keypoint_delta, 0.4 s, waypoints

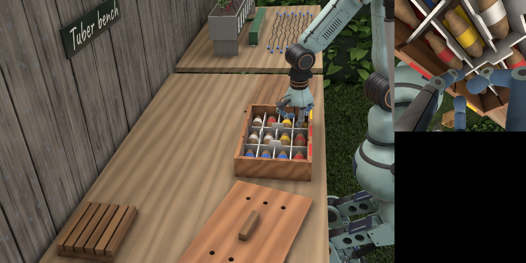R 283 763 1311, 2 100 8, -13 -7 99, 10, tips 0 1 146, 17 9 109, -16 9 108. Base. Camera 846, -4 50 86, 100 9 0

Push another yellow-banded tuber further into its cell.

R518522564502498477490502483t500500501i500500500m500500500 B500500500
